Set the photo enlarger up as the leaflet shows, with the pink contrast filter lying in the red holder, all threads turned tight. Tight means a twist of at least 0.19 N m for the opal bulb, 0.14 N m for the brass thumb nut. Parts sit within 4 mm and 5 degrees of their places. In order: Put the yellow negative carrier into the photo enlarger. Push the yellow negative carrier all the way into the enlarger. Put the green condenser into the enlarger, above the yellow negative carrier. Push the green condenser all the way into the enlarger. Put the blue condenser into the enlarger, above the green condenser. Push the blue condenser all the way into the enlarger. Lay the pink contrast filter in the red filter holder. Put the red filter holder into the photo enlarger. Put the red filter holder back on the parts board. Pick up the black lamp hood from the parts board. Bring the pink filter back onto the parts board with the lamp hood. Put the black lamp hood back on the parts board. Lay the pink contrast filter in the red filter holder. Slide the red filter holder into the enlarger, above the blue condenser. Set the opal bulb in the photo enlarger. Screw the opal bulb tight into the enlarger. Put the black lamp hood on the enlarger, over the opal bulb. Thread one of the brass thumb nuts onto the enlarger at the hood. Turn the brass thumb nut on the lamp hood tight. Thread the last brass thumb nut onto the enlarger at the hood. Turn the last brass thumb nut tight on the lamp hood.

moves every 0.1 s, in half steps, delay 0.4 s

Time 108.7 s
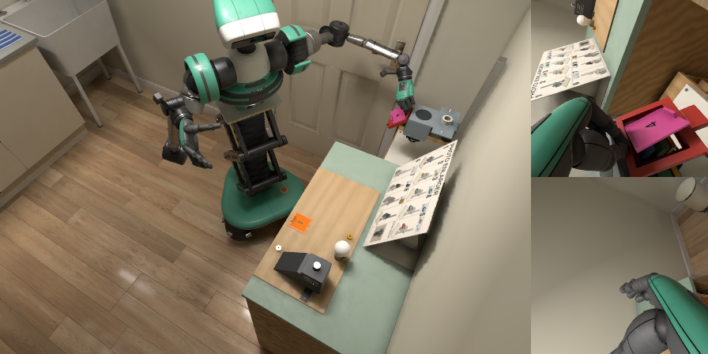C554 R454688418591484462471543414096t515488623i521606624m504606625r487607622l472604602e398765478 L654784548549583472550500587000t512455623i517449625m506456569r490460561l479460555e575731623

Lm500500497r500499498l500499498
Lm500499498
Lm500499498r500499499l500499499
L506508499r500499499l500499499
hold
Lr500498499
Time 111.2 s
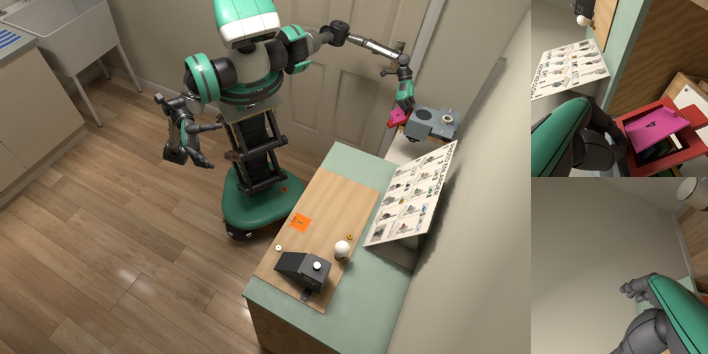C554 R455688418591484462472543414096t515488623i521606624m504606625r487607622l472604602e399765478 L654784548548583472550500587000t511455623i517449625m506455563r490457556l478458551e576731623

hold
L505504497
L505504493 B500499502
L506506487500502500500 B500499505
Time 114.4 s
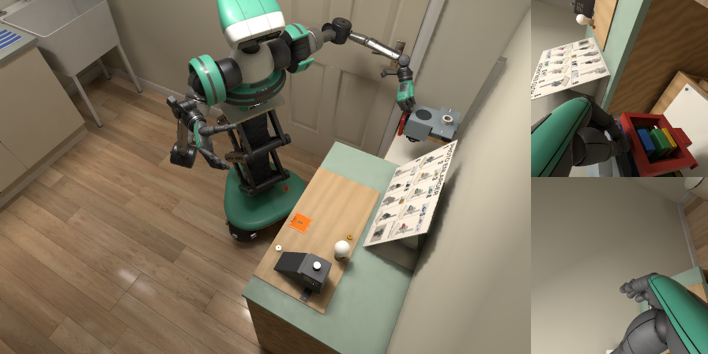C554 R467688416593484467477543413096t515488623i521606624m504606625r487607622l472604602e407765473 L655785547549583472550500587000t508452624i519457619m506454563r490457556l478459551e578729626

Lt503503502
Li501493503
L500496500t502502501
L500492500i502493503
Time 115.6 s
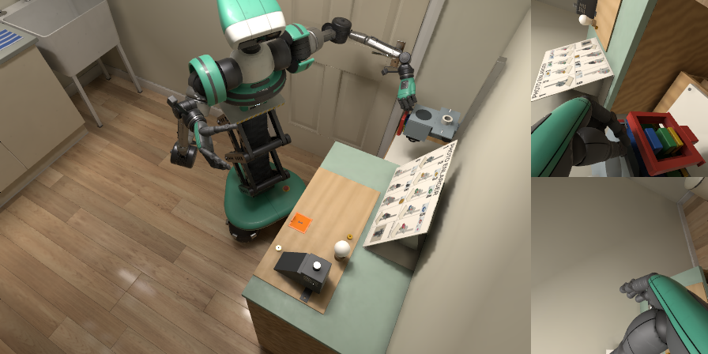C554 R467688416593484467477543413096t515488623i521606624m504606625r487607622l472604602e407765473 L655780547549583472550500587000t510457625i522450622m506455566r490458560l479460554e578729627

L457452506
L463458505t502490498i501508497r500500501
L473470502i501508497m500500497r500499498l500499498
L484482502t501499500i499500500
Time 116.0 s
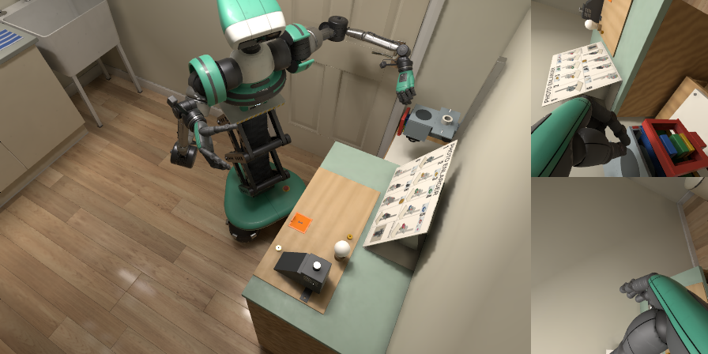C554 R467688416593484467477543413096t515488623i521606624m504606625r487607622l472604602e407765473 L649769548549583472550500587000t510455624i522450622m506456568r490458560l479460554e573728631

L494492501m500501498
Lm500501499r500501500l501500500
Lm500501500r500501501l501500501
Lm500501501r500501502l501501502
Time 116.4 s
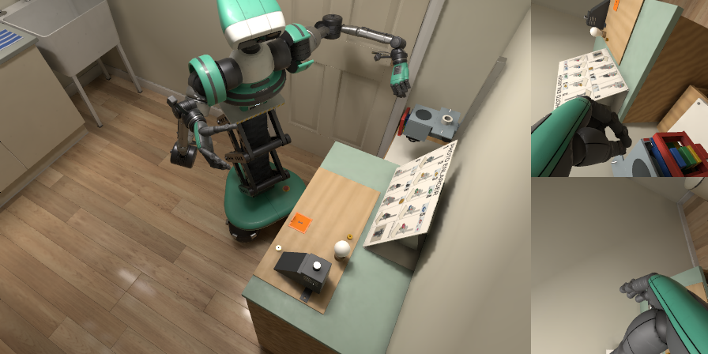C554 R467688416593484467477543413096t515488623i521606624m504606625r487607622l472604602e407765473 L642762549549583472550500587000t510453624i524455621m506454567r490458559l478460554e569728634

B499499502
B493493512
B485484527
B477476542
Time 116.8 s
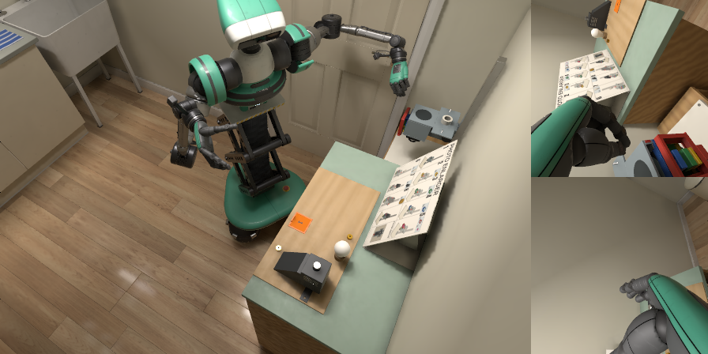C554 R467688416593484467477543413096t515488623i521606624m504606625r487607622l472604602e407765473 L642761549549583472550500587000t509454624i521452622m506455567r490458559l479459553e569728634

B474472549
B474472548
B479478538
B488488522
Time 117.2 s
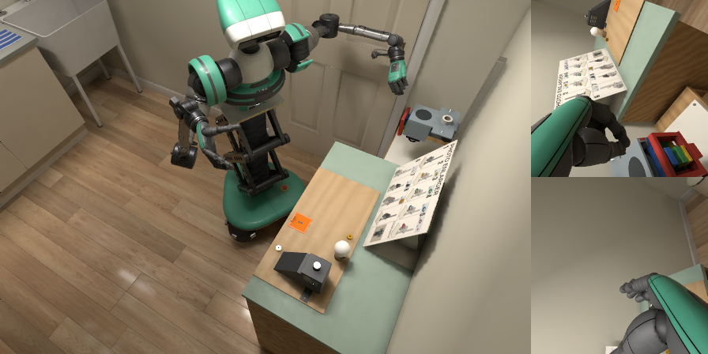C554 R470688417595485472481543412096t515488623i521606624m504606625r487607622l472604602e405765471 L638762559549583475545500589000t509454624i521452622m506456568r490459560l479460555e556728642

hold
hold
hold
hold
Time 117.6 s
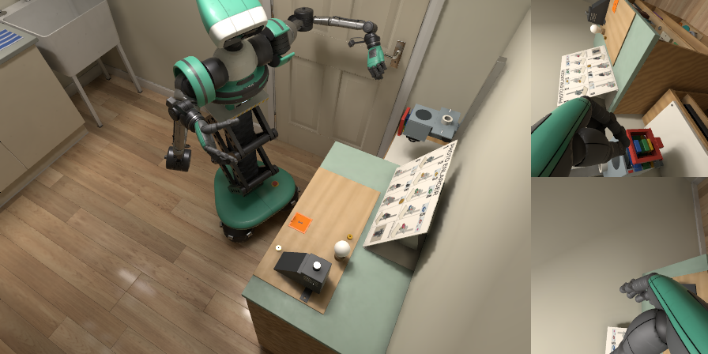C554 R470688421597483483492543410096t515488623i521606624m504606625r487607622l472604602e403765467 L621760581553582480535500594000t509454624i521452622m506456568r490459560l479460555e536728653

hold
hold
hold
hold
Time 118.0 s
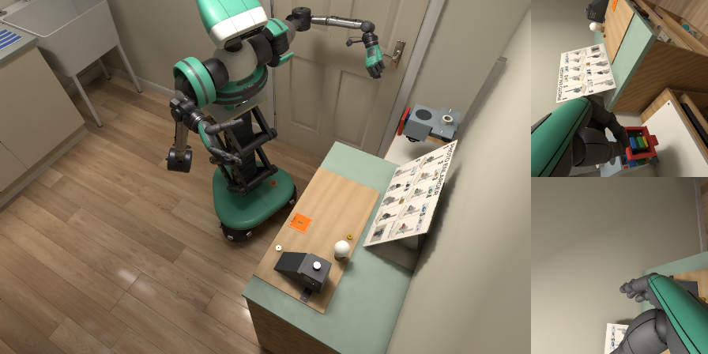C554 R473688421598484484492543410096t515488623i521606624m504606625r487607622l472604602e403765467 L622762583553583481534500594000t509454624i521452622m506456568r490459560l479460555e534728654

hold
hold
Lt500499500i500498500
Lt499508502i500491503m500500504
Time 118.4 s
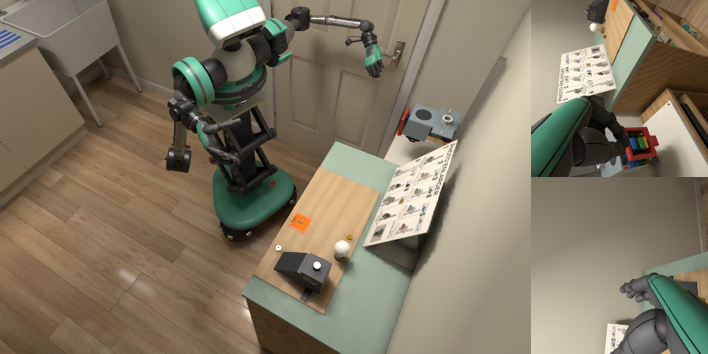C554 R472688421597484484493543410096t515488623i521606624m504606625r487607622l472604602e403765467 L620761583553583481534500594000t509454624i521452622m506456568r490459560l479460555e534728654

Lt496524503i500472505m499498526r500500501l500500501
Lt496540500i504460504m499479549r500501503l500500502
Lt497545496i505458500m499445552r500501505l500501504
Lt503534496i504471498m501446533r500501505l500501504
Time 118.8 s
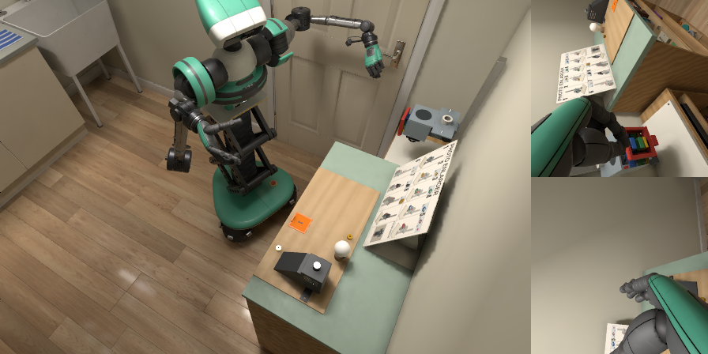C554 R472688421597484484493543410096t515488623i521606624m504606625r487607622l472604602e403765467 L621761583553583481534500594000t509455625i521451622m506456568r490459560l479460555e534728654

Lt507523496i501484497r500500502
Lm501482500r500500501
Lt504505499m501490499
Lt502502499i499500500
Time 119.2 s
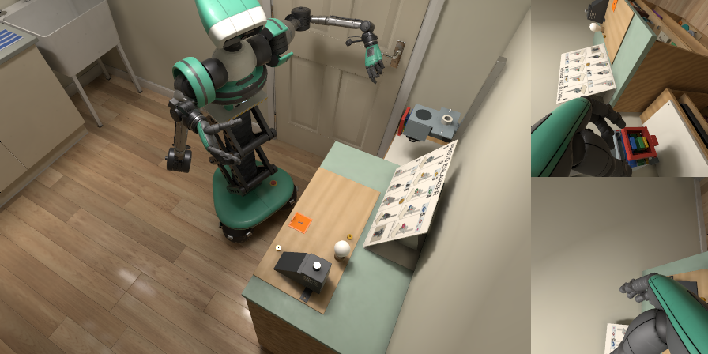C554 R472688421597484484492543410096t515488623i521606624m504606625r487607622l472604602e403765467 L621761583553583481534500594065t505496625i525407626m505424623r490460564l479461557e534728654

L502498498502500500500i499500501
L507492497506496501500t502500500m500499500
L513486492512492500500t501499501
L518480484518490499500t501499501i500498499
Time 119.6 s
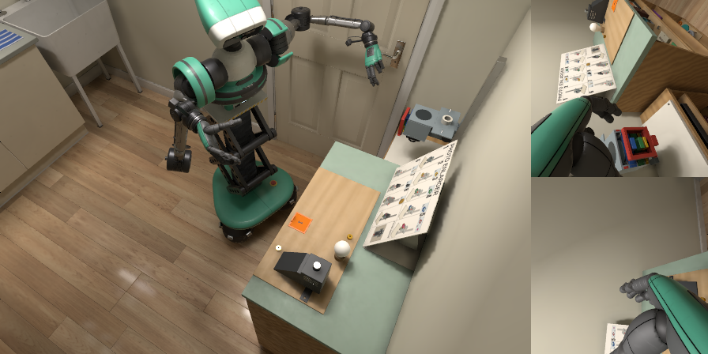C554 R472688421597484484492543410096t515488623i521606624m504606625r487607622l472604602e403765467 L621761583553583481534500594096t512512623i525397624m506395625r490460566l478461559e534728654

L526472471523486497500t501499501i499497499e540460486
L531466456523482495500t501501500e548452475
L531462438521480491500e555454466
L528462417518478488500e561460456
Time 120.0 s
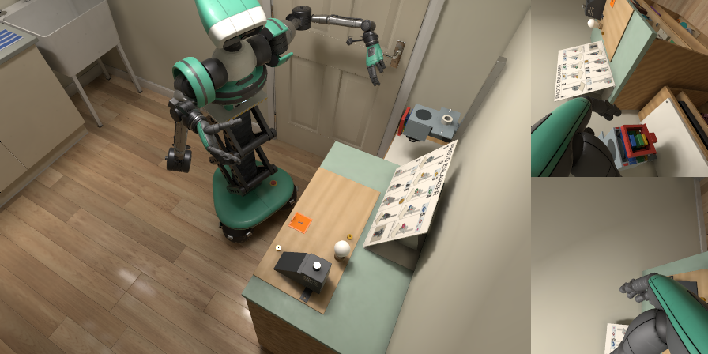C554 R472688421597484484492543410096t515488623i521606624m504606625r487607622l472604602e403765467 L623759582553584488530495595096t514512623i524397625m506394625r490460566l478461559e538725652

L523464394512476488500e567466443
L516468371502476486500e570478431
L505476353490476484500e567496427
L490482343480478487500e562510422
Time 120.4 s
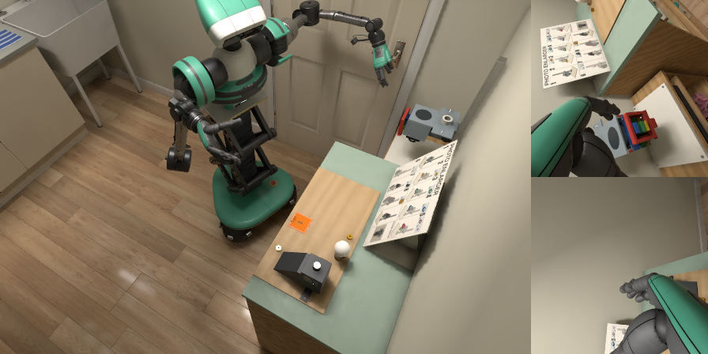C554 R472688421597484484492543410096t515488623i521606624m504606625r487607622l472604602e403765467 L629752573557582508518478596096t515513623i523394624m506394625r490460566l478461559e549716646

Re500498498 L476488341469480492500e554524421
L464494345460480496500e546536422
L456500352453480503500e537550424
L455498366449480507500e526558433
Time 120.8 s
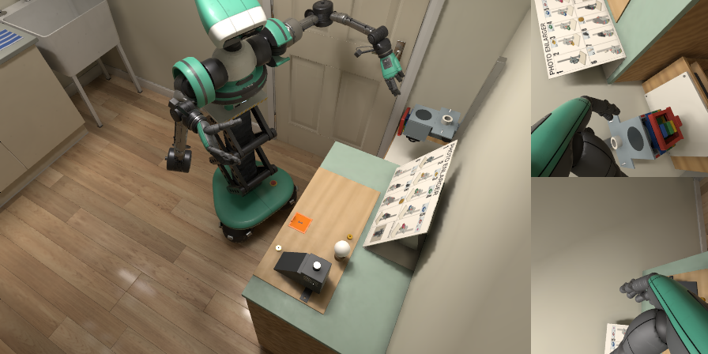C554 R472688421597484484492543410096t515488623i521606624m504606625r487607622l472604602e403765467 L632747546562576518498479598096t515513623i523394624m506394625r490460566l478461559e563714630

L457500391450482511500e514562443
L462498414454482514500e507556454
L469500433460484514500e501552464
L477500450466486513500e498544471
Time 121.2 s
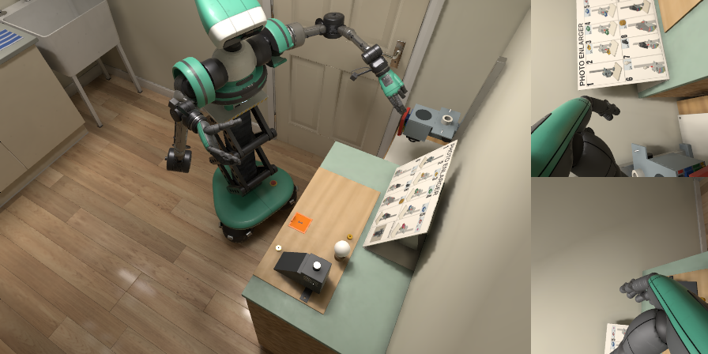C554 R472688421597484484492543410096t515488623i521606624m504606625r487607622l472604602e403765466 L624746515560580505484506599096t515513623i523394624m506394625r490460566l478461559e571723615

L483500465472490510500e495538481
L491498480483494508500e495524489
L495500493491498505500
hold
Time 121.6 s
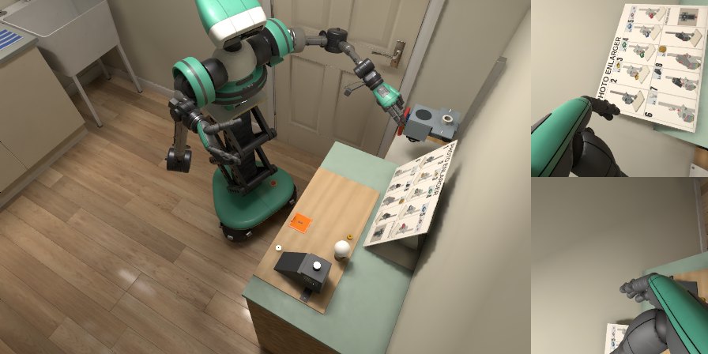C554 R472688421597484484492543410096t515488623i521606624m504606625r487607622l472604602e403765467 L617746497553584486470533589096t515513623i523394624m506394625r490460566l478461559e572734607

hold
hold
L500500498500498500500
L497500493496496501500
